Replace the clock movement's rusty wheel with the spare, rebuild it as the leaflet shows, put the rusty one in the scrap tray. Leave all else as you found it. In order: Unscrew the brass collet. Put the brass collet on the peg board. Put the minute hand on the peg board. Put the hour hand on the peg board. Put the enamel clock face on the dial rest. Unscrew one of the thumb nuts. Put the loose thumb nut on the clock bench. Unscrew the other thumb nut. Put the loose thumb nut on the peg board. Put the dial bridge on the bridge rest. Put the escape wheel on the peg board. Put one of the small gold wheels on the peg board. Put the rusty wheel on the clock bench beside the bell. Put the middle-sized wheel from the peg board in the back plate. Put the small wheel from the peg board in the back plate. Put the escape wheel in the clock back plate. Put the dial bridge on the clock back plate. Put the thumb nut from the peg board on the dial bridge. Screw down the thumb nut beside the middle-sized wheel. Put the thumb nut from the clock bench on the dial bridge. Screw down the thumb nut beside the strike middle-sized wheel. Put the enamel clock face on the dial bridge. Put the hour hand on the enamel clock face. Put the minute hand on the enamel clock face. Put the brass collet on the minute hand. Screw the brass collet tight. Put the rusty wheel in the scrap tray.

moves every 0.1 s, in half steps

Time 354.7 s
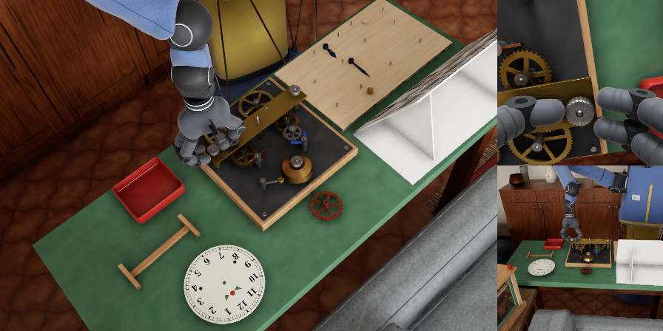C557 R450752422500600500415500447027t500474659i515524660m485524660e362625472

R500498502500406500500
R502496502500408500500e510484504
R502496504500438500500
R502496504500476500500
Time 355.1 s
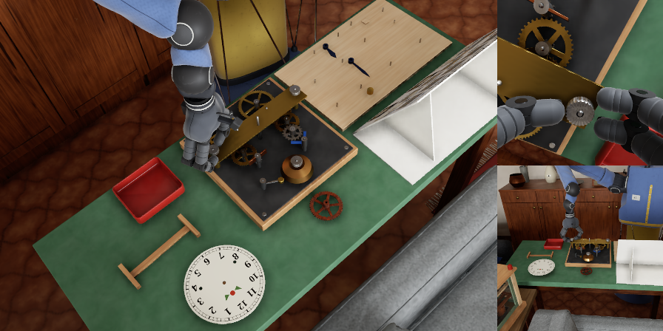C557 R450752422500600500455500411027t500474659i515524660m485524660e364621473

hold
hold
R500496502500504500500t500504500i500497500m500497500
R502496502500506500500t500507500i500495500m500495500e490518494
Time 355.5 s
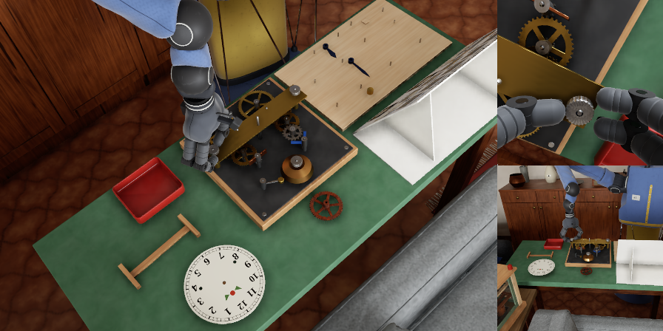C557 R450752422500600500454500411025t500476659i515523660m485523660e364621474

Ri500495500m500495500e490522492
R500498502500504500500t500500499i500495500m500495500
R500498500500506500500i500495500m500495500
R500498500500506500500i500495500m500495500
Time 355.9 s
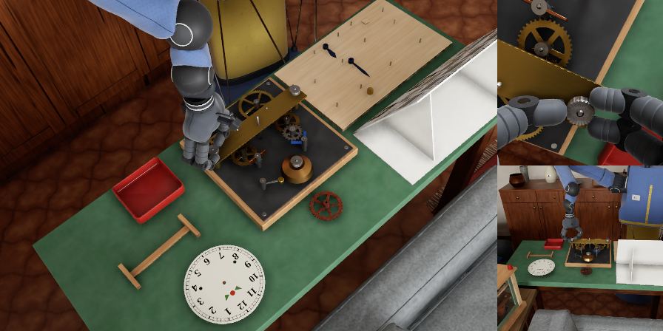C557 R450752422500600500451501413018t500476659i515517660m485517660e363624473

R500498502500506500500i500495500m500495500
R502496502498512500500i500498500m500495500
R502496504498544500500t500502499i500499499m500499499
R502498504500578500500t500505498i500498498m500498498e494518492
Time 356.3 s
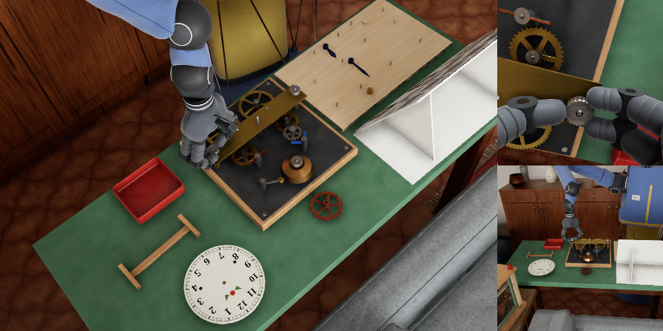C557 R450752421500600500437500422017t500476659i515515661m485515661e362625473

R502498504500592500500t500507497i500496497m500497497
R502496504500594500500i500496498m500496498
R500496502500596500500m500495497e494522492
R500496502500596500500
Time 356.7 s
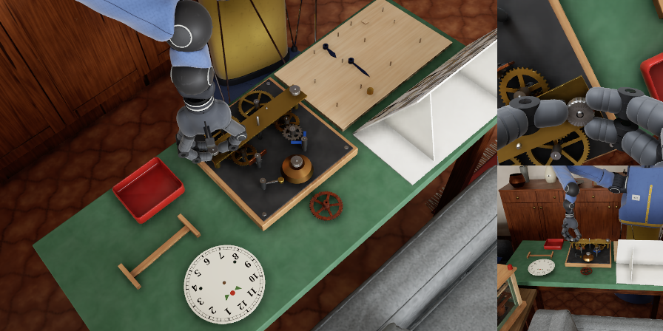C557 R450752421500600500400500492014t500478658i515514660m485515660e360629471

R502496504500596502500e496518492
R502496502500596500500
R502496502498594500500e492518494
R502496504498594500500
